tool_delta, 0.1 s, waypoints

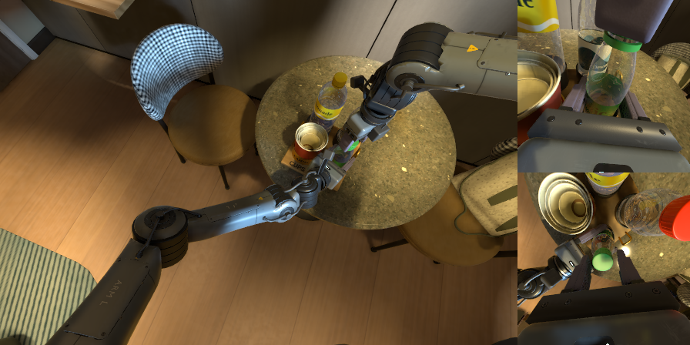R 254 560 309, 0 100 0, 87 0 49, 48. L 262 668 318, 67 31 67, 71 -2 -70, 56. Base. Camera 1542, 0 93 36, 100 0 0

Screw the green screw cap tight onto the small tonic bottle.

R500500500500500482460 L500500500500500500498 B500500500
